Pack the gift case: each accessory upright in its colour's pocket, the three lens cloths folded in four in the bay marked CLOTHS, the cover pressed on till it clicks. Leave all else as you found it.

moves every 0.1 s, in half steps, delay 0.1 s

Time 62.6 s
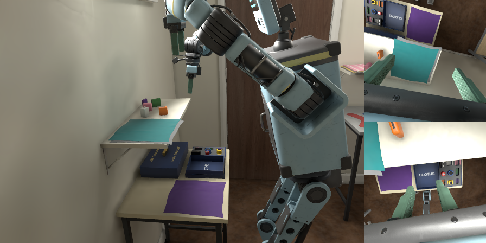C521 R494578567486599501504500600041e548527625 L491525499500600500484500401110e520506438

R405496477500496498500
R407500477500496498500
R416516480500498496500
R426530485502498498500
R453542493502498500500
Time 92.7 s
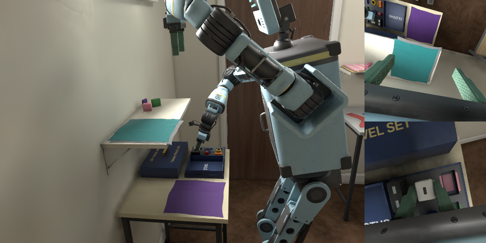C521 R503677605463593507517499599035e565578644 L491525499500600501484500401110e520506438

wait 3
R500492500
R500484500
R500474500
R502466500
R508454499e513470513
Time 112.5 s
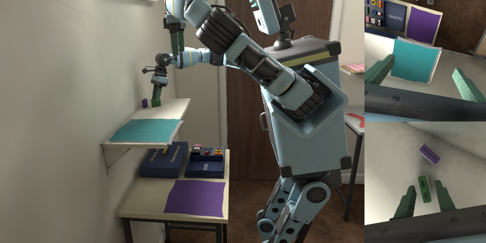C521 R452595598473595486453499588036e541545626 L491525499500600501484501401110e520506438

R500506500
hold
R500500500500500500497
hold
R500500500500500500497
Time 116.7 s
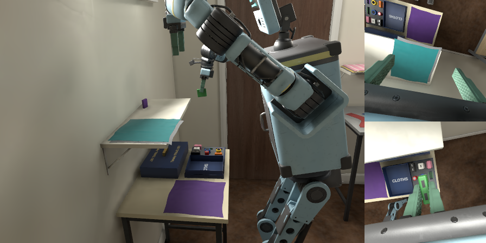C521 R517592612476597503513500599014e592548655 L491525499500600501484501401110e520506437

R516592502
R508594501e504516502
R502592500
R500592500500500500500
R500594500
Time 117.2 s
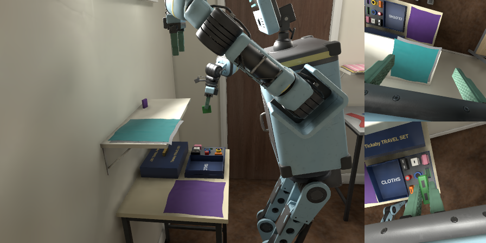C521 R521618613477597504516499599014e595554656 L491525499500600501484500401110e520506438

R500594500
R500594500
R500592500
R500590500
R500586500
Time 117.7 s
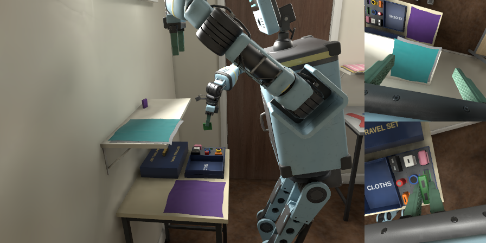C521 R521647613478597504516499599014e587562655 L491525499500600501484500401110e520506438

R498572500
R498560500
R498546500
R498534500
R500530500
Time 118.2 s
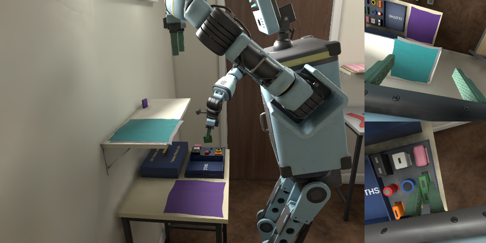C521 R521664613478597504516499599014e580567653 L491525499500600501484500401110e520506438

R500528500
R500524500
R500516500
R500508500
hold
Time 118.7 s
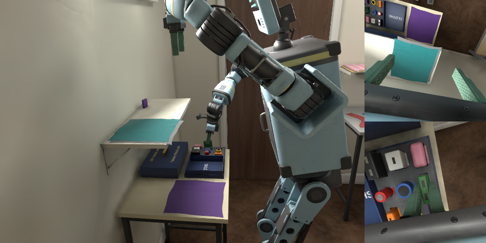C521 R521670613477597504516499599014e578570652 L491525499500600501484500401110e520506438

hold
R502502500
R502504500500502500500
R502506500
R500506500
R500506500
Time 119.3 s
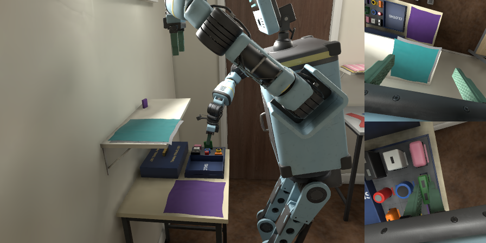C521 R521671613477597504517499599014e578571652 L491525499500600501484501401110e520506438

R500506500
R500506500
R500506500
R498504500
R496502500
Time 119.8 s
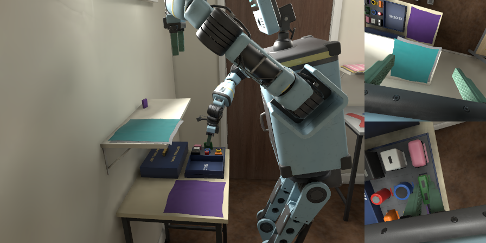C521 R521673614478597504517499599014e578571651 L491525499500600501484500401110e520506438

R496502500500500502500
R500502498501500506500
R502504500501500508500
R502504500501500508500
R502504500501500508500
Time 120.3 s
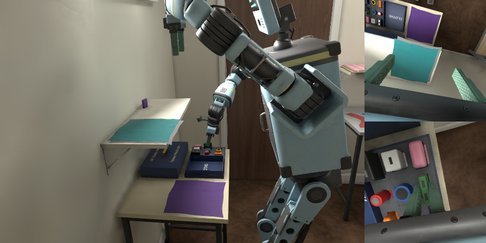C521 R521674614473596505517500599014e579572652 L491525499500600501484501401110e520506438

R502504500501500508500
R502508500
R502510500
R500510500
R500510500
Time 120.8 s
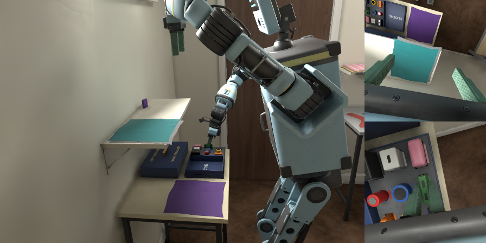C521 R521676613469595505517500599014e580574652 L491525499500600501484501401110e520506438

hold
R502502500
hold
hold
R500502500502500500506
